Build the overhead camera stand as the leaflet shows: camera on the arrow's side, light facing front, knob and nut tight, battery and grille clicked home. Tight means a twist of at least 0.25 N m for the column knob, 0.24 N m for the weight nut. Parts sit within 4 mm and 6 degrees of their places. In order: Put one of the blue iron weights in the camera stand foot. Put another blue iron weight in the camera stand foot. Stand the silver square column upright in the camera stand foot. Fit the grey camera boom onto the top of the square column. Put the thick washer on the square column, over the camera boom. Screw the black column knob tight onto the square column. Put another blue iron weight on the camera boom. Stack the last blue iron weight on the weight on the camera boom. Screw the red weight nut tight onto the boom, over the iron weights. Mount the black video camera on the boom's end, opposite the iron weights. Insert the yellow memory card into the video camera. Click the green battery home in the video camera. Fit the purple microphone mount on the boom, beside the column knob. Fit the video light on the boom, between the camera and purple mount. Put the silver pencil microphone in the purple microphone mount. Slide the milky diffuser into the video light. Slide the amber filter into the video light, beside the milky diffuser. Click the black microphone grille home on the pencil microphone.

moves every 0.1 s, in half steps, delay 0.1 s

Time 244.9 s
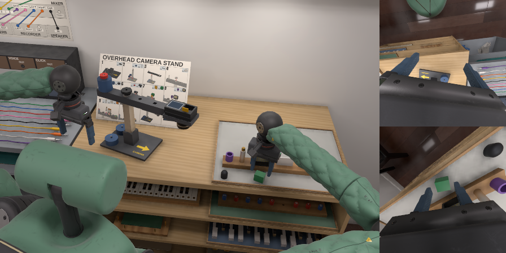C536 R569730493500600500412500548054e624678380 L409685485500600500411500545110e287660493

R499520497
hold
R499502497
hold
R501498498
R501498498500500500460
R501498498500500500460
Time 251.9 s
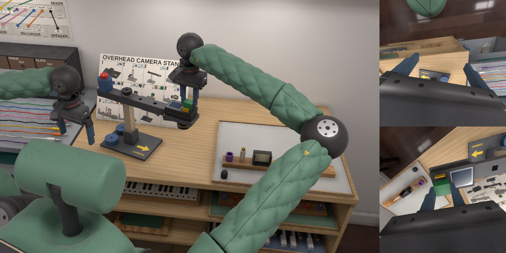C536 R501672520500600500410500544035e588640430 L409685484500600500411500545110e288659493

hold
hold
R500504496
R500510496
R500514496
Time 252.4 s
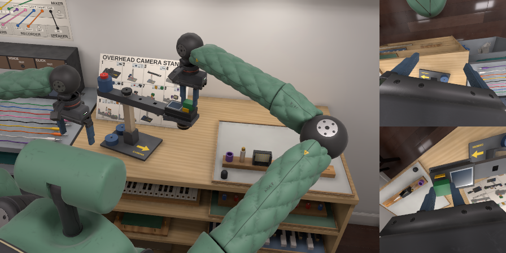C536 R501673519500600500410501544035e588640430 L409685485500600500411500545110e287659493

R500514496501500503500
R500512496
R500512496
R500514496502500501500
R501516498
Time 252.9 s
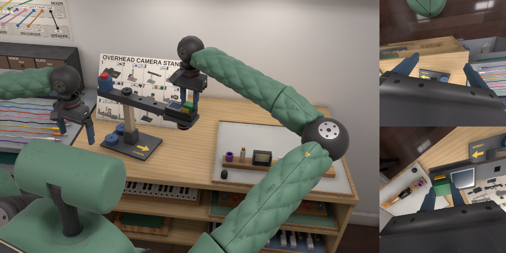C536 R502675519499600500410499544035e589642430 L409685484500600500411500545110e287659493

R501516498
R501510498
R499500497
R499494497
R499488497498500499500
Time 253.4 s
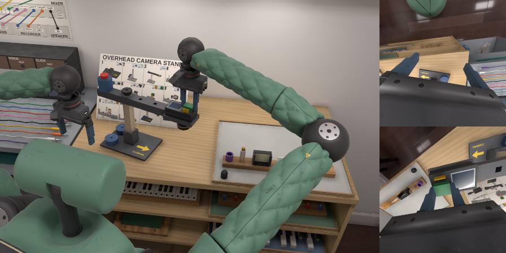C536 R502676519499600500410499544035e589643430 L409685485500600500411500545110e287659493

R499486497
R499486497
R500490496
hold
hold
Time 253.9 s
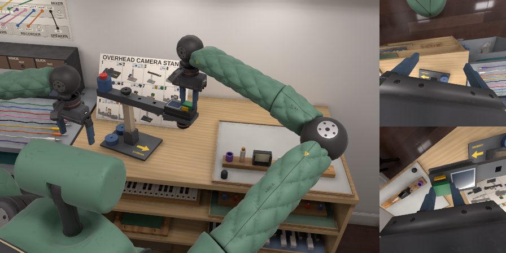C536 R501675520499600500410500544035e588642431 L409685485500600500411500545110e287659493

R503498495
R503502495
hold
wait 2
R501498498502500501513
hold
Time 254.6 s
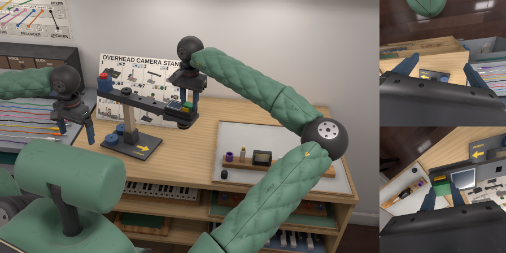C536 R501675519500600500410500544035e589642430 L409685485500600500411500545110e288659493

hold
hold
R500488496
R502470497500502500500
R520454494500506500500e495482492
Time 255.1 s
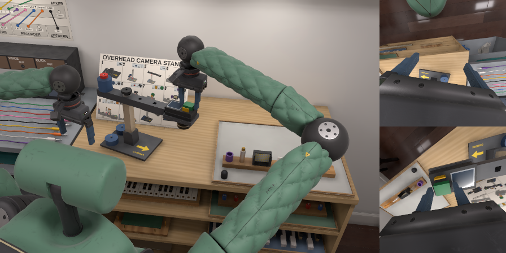C536 R501674519499600500410499544048e589642430 L409685485500600500411500545110e287659493

R553450491500514500500
R584462488500522500500
R601486487500526500500
R604516486500530500500e543520456
R596542488500530500500e540526459
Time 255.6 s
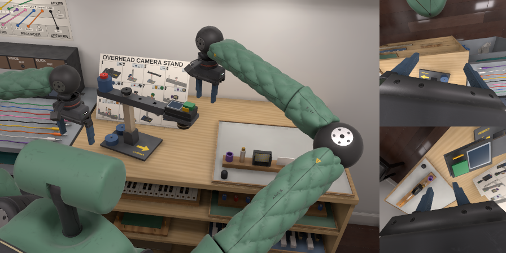C536 R519667518499600500419499558048e594640422 L409685484500600500411500545110e288659493

R580562490500532500500
R568580491498532499500
R553590491501532498500
R543598492501532498500e526544486
R530600493500530500500e520540491
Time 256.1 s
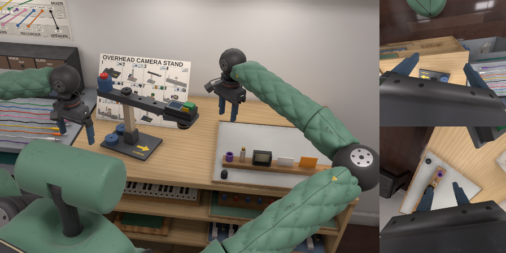C536 R537686516500600500439500579048e605649411 L409685485500600500411500545110e287660493

R523602494500528500500e517544499
R515600495500526500500e514546504
R512598496500524500500e512546508
R507584497500516500500e508540510
R504560498500508500500
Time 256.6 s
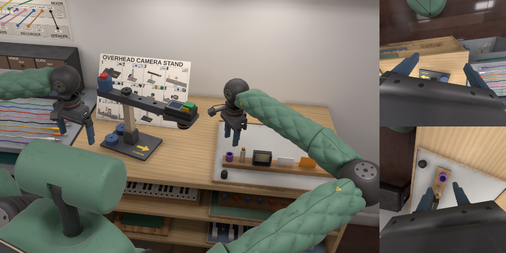C536 R542713515500600499459500591048e610659409 L409685485500600500411500545110e287660493

R499536497
R499514497
hold
hold
hold
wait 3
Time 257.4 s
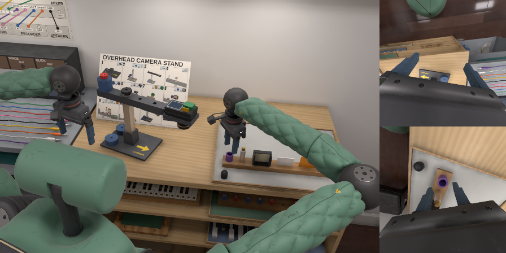C536 R542720515500600500461500592048e611663409 L409685485500600500411500545110e287660493

hold
R499508497
R499522497
R501532498
R502534497
R500536496
R500534496
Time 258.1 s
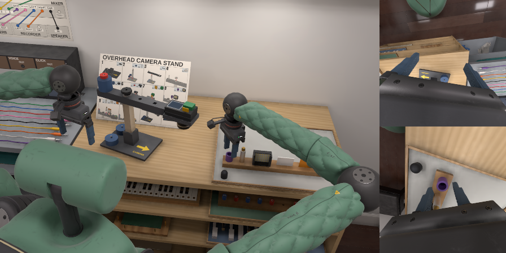C536 R542726515500600499461500592048e611666410 L409685485500600500411500545110e287659493

R501524498e499514509
R499516497e497506508
R499508497
hold
hold
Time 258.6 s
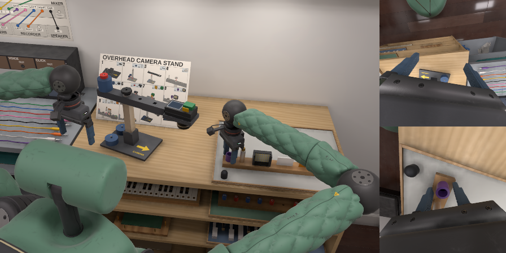C536 R542733515500600500461500592048e612668410 L409685485500600500411500545110e287660493

hold
R499496497502500501460
R499496497502500501460
R501498498500500500460
R501498498500500500469
hold
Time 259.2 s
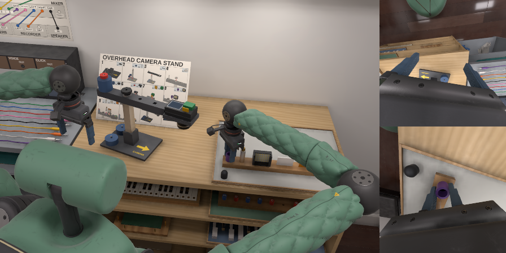C536 R542732515500600500461500592029e612668410 L409685484500600500411500545110e287660493

hold
R500494496
R500486496
R501476498
R501464498
R499450497
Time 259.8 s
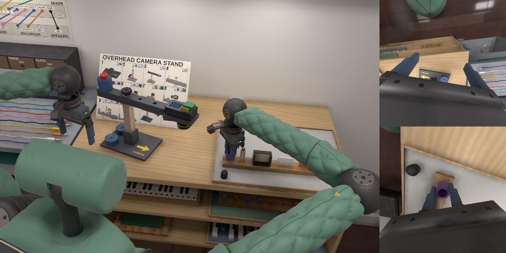C536 R542730515500600500461500592029e612667410 L409685485500600500411500545110e287660493

R499434497
R498418499500502500500e487464506
R494396501
R487386501
R484380502500502500500
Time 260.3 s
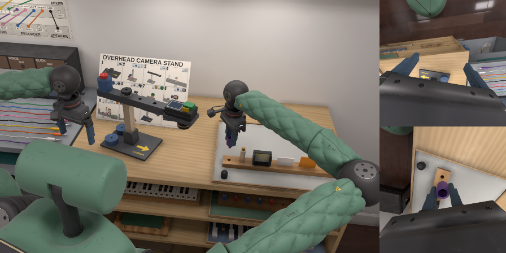C536 R541709516500600500462500592029e610659409 L409685485500600500411500545110e287660493

R479384503e472448518
R472388506
R464390508500502500500
R456396510
R445402512e451448540
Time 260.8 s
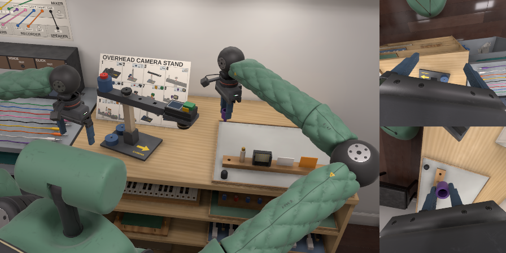C536 R533680518500600500463500593029e603646412 L409685485500600500411500545110e287660493

R435406515500502500500
R424416518
R412430522
R403446525500502500500e429464562
R399460528e427468562
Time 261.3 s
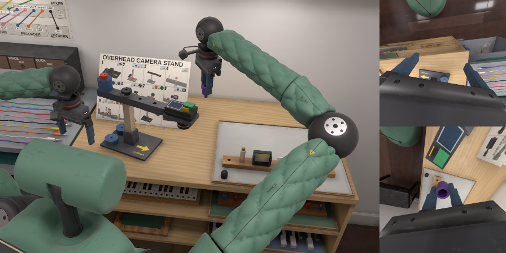C536 R514659523500600499465500593029e589633423 L409685485500600500411500545110e287660493

R392474528e424476565
R392488528502502501500e424486565
R392500528e424492565
R392512528e424498565
R393522526
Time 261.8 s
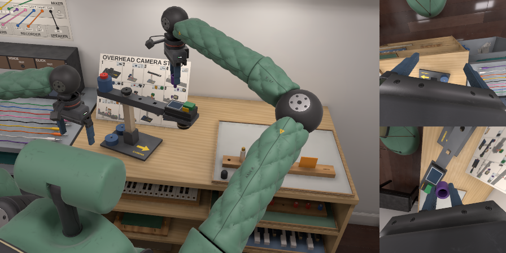C536 R486656531500600500466500594029e570625437 L409685485500600500411500545110e288659493

R396530525502502501500
R398538525
R407544523e428518556
R426546519e441518547
R450538511
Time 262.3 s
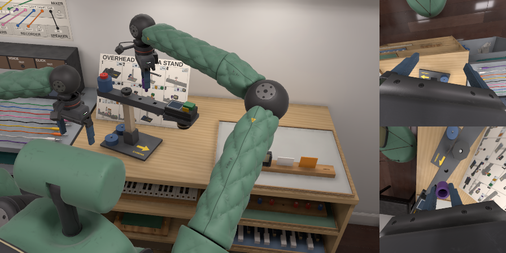C536 R460666539500600500467500594029e553626451 L409685485500600500411500545110e288659493

R476524504
R491510499
R499500497
hold
hold
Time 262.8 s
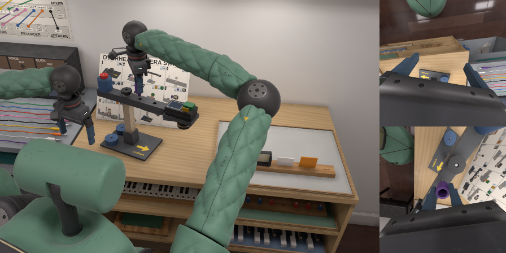C536 R455671540499600500467500594029e548628455 L409685484500600500411500545110e288659493

R502504497
R505512496
R505514496
R502510497
R499508497
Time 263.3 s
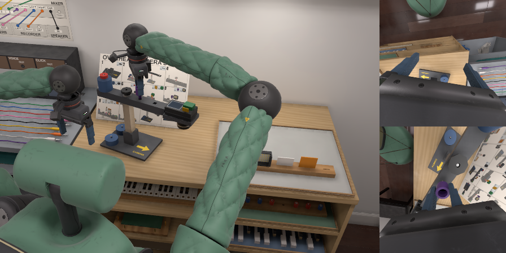C536 R455673540499600500467500594029e549629455 L409685485500600500411500545110e288659493

R499508497
R500508496
R502506497
R502502497
hold
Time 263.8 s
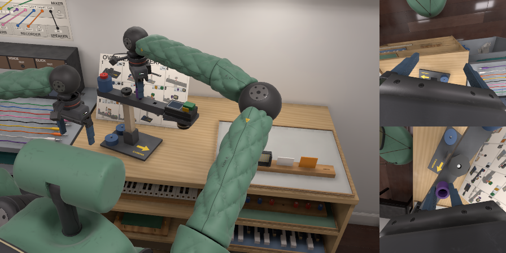C536 R455676540499600500467500594029e550630455 L409685485500600500411500545110e288659493

hold
R499504497
R499510497
R501512498
R501506498
hold
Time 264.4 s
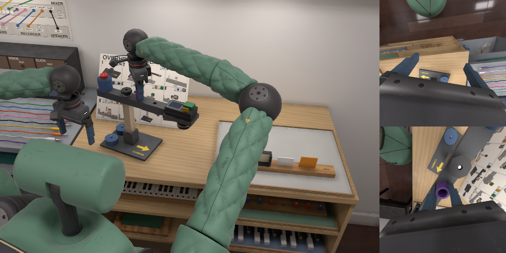C536 R455678540499600500467500594029e550632456 L409685485500600500411500545110e288659493

hold
R500498496500500500540
R500498496500500500540
R501498498500500500540
R501498498500500500540
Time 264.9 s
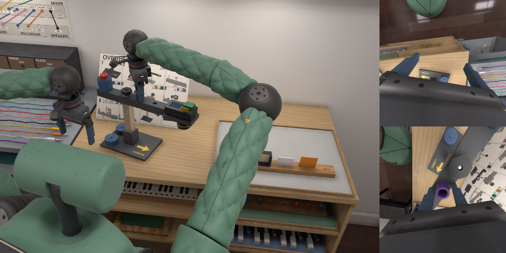C536 R455679540500600500467500594052e550632456 L409685485500600500411500545110e288659493

R502498497500500500520
hold
hold
R499496497
R499486497
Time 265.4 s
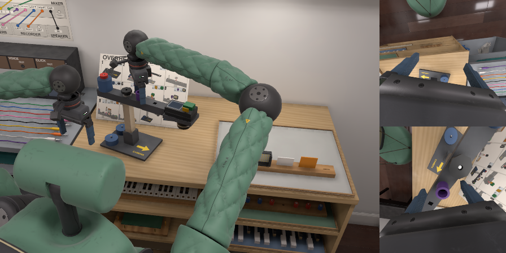C536 R455679540500600500467500594083e550632456 L409685485500600500411500545110e288659493

R499466497
R510446495500498500500
R526430489500492500500
R556434484500484500500e521486478
R585450476500480500500
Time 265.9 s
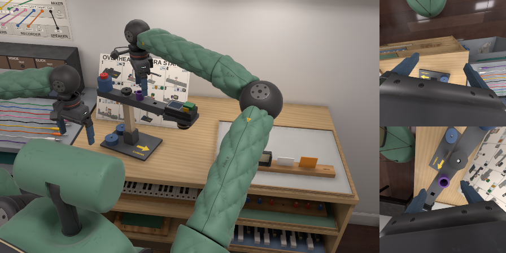C536 R458668539500600500463500593083e550629454 L409685485500600500411500545110e288659493

R607472471500478500500
R614488471500476500500
R617500471500472500500
R612506470500472500500e574530460
R610512469500472500500
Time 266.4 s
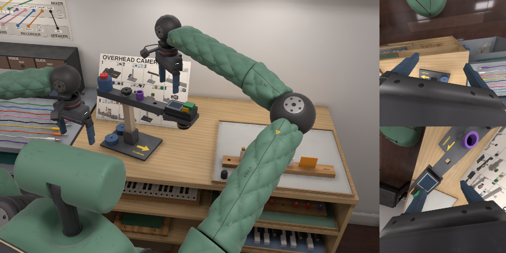C536 R486664533499600500444499583083e569631443 L409685485500600500411500545110e288659493

R610516469499472497500
R610522469498470499500
R611526472500470500500e566544457
R612530470500470500500e564542453
R609530471501470498500e559544453
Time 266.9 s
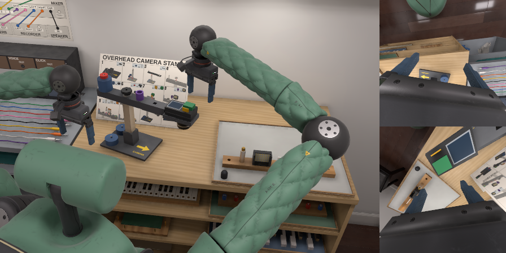C536 R515670526500600500424499565083e589640429 L409685485500600500411500545110e288659493

R605536470500470500500e554548456
R604540472500470500500e551548454
R601544472498472499500
R601550472498472499500
R600552474500472500500
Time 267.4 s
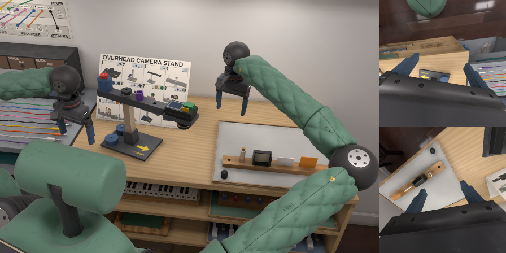C536 R544682518500600500408500540083e607654412 L409685485500600500411500545110e287660493

R598560473500474500500e540550452
R590566475500474500500
R585572476501476498500
R575582479501478498500
R560586484500482500500
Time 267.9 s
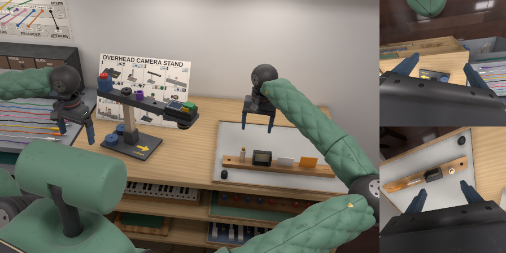C536 R567700513500600500402500518083e617667398 L409685484500600500411500545110e287660493

R541580488500486500500e514542485
R522564492e508526491
R506538494e502520504
R500514496e500514507
Re498504506
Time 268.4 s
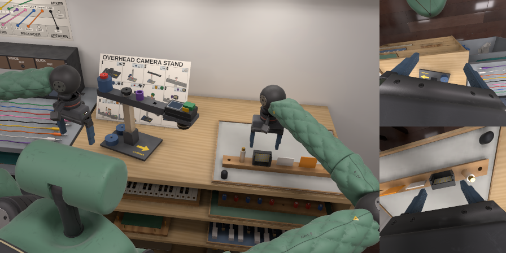C536 R573715511500600500401500512083e619673395 L409685484500600500411500545110e287660493

R501498498
hold
R501506498
R500520500
R500534500
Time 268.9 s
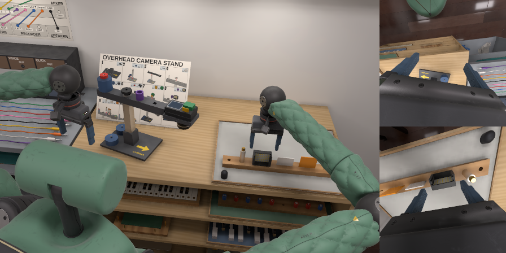C536 R573716511500600500401500512083e619674394 L409685485500600500411500545110e287660493

R501542498
R501536498
R501528498
R499518497
hold
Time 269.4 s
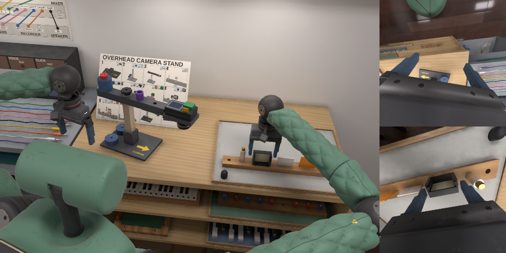C536 R573726512500600500401500512083e620678395 L409685485500600500411500545110e287660493

hold
hold
R501496498500500500460
R501496498500500500460
R501498498500500500460
R500498496500500500490
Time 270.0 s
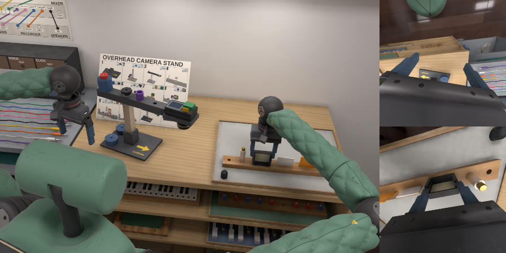C536 R573726512500600500401500512070e620678395 L409685485500600500411500545110e287660493

R500494496500500500490
R499488497500500500490
R501478498
R501468498
R499454497502502501500
R497440498e492476512
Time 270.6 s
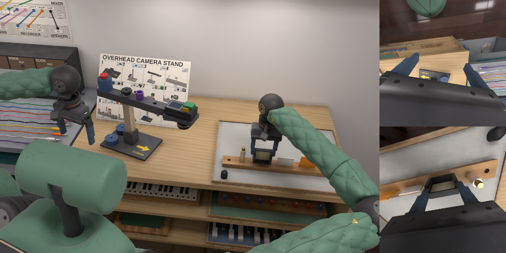C536 R573722512500600500401500512069e620677395 L409685485500600500411500545110e287660493

R494422498500504500500e490464512
R487406501500506500500
R477396502500506500500
R468392505500506500500
R458394506500508500500e473450538
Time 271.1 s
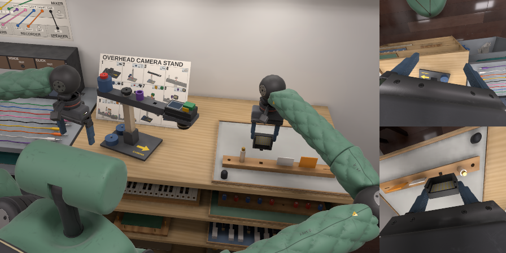C536 R570702512500600500401500516069e617668397 L409685484500600500411500545110e287660493

R450400508500508500500e468446542
R440406509500508500500
R433412512500508500500
R426420514500508500500e456440546
R419424515500508500500e450424541
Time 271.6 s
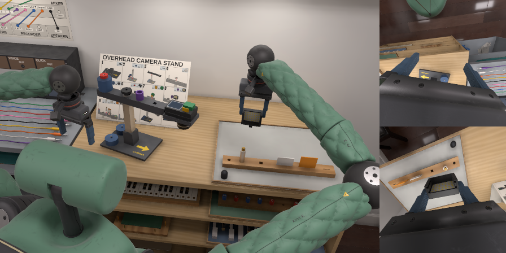C536 R556678515500600500403500523069e610655405 L409685485500600500411500545110e287660493

R412428515500508500500e446428544
R408436514502508501500
R406446516502508501500
R407454519502508501500
R403458518500508500500e440466559
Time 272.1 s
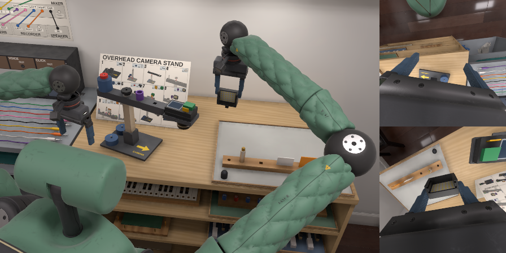C536 R533661520500600500405500530069e597639416 L409685484500600500411500545110e287660493

R398464518500508500500e436464559
R395470518502508501500e434470558
R394476517502508501500e434476558
R395484518502508501500e432480561
R393490519500506500500e429484562
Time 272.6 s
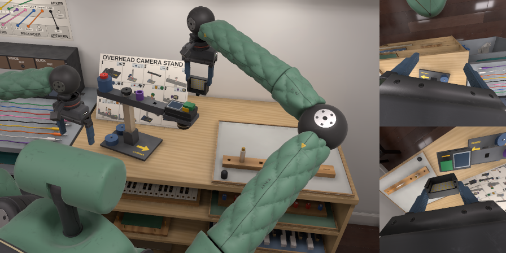C536 R504652526500600500408500538069e579628431 L409685485500600500411500545110e287659493

R393500519500506500500e428488560
R393510519502508501500e429494559
R400524519502506501500e435502556
R415540514502504501500e445512552
R437548509e460518543
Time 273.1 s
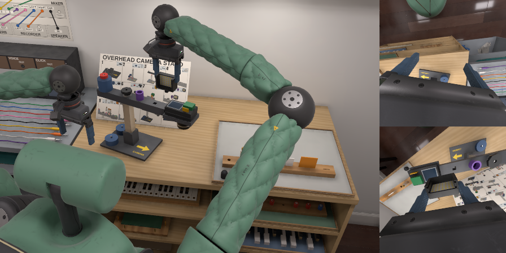C536 R479655531500600500410500543069e565625441 L409685485500600500411500545110e288659493

R467544503
R488528500
R499512497499502502500
hold
R499496497500500500500
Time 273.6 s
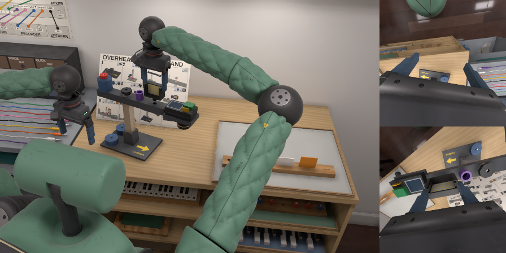C536 R470665533499600500410499544069e561628446 L409685485500600500411500545110e288659493

hold
R499500497
R501508498498500499500
R501512498
R501510498
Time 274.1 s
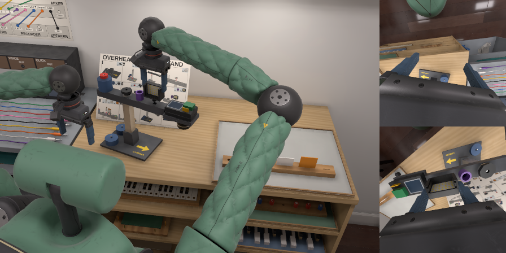C536 R470666533500600500410500544069e561628447 L409685484500600500411500545110e288659493

R499506497
R500506496
R500506496
R502506497
R501504498
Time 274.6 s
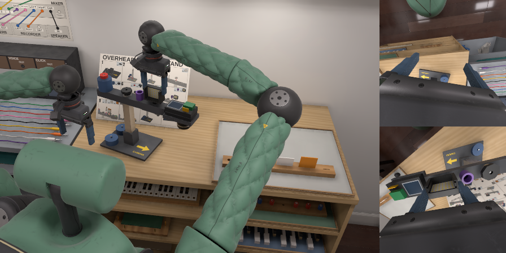C536 R470668533500600499410500544069e561630448 L409685484500600500411500545110e288659493

hold
hold
hold
R499504497
R499510497
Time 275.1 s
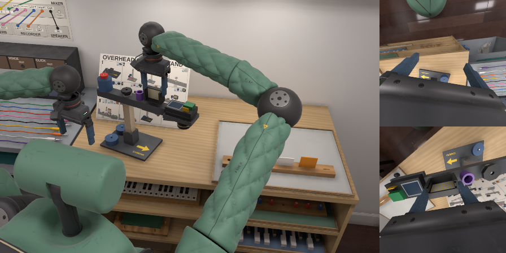C536 R470669534500600499410500544069e561630448 L409685485500600500411500545110e288659493

R499510497
R501506498
hold
hold
hold
